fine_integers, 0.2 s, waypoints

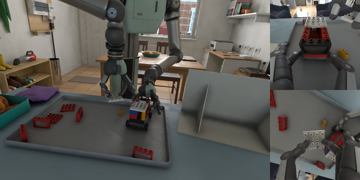R 419 -355 134, 0 0 -100, 18 98 0, 35, tips 0 -26 145, 23 81 144, 0 26 147, -23 81 144. L 452 -221 48, 62 -65 -44, -74 -67 -7, 58, tips 0 39 145, 23 -77 145, 0 -36 147, -23 -78 145. Base. Camera 984 -638 410, -76 52 -38, 54 84 6
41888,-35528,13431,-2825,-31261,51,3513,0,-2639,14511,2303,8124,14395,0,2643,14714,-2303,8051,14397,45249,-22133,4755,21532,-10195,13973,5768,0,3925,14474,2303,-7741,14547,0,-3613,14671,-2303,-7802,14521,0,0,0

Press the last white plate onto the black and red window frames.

43078,-32508,15624,-5401,-30906,35,2067,0,-1334,14114,2303,8071,14421,0,481,14016,-2303,7796,14533,45261,-22158,4671,21557,-10227,13974,4298,0,2088,14137,2303,-7812,14492,0,-750,13967,-2303,-7824,14493,-16,5,0
